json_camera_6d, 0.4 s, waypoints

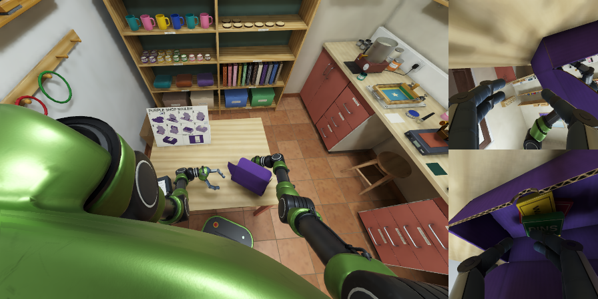R 154 158 1001, -47 63 62, 63 73 -26, 29, tips 0 -25 145, 12 18 145, -12 24 146. L -26 203 942, 87 48 11, 48 -88 5, 58, tips 0 38 146, 12 -37 147, -12 -37 147. Base. Camera 1812, 0 -50 -86
{"right": {"position": [0.154, 0.158, 1.001], "rotation": [0.619, -0.271, 0.737, 0.630, 0.731, -0.261], "gripper": 0.029, "thumb": [0.000, -0.025, 0.145], "index": [0.012, 0.018, 0.145], "middle": [-0.012, 0.024, 0.146]}, "left": {"position": [-0.026, 0.203, 0.942], "rotation": [-0.125, -0.010, 0.992, 0.477, -0.877, 0.051], "gripper": 0.058, "thumb": [0.000, 0.038, 0.146], "index": [0.012, -0.037, 0.147], "middle": [-0.012, -0.037, 0.147]}, "base": [0.000, 0.000, 0.000]}

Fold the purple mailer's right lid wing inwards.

{"right": {"position": [0.153, 0.164, 1.005], "rotation": [0.616, -0.271, 0.740, 0.631, 0.732, -0.256], "gripper": 0.039, "thumb": [0.000, -0.025, 0.145], "index": [0.012, 0.041, 0.150], "middle": [-0.012, 0.024, 0.147]}, "left": {"position": [-0.027, 0.168, 0.949], "rotation": [-0.090, -0.015, 0.996, 0.528, -0.848, 0.035], "gripper": 0.058, "thumb": [0.000, 0.039, 0.145], "index": [0.012, -0.037, 0.147], "middle": [-0.012, -0.037, 0.147]}, "base": [0.000, 0.000, 0.000]}
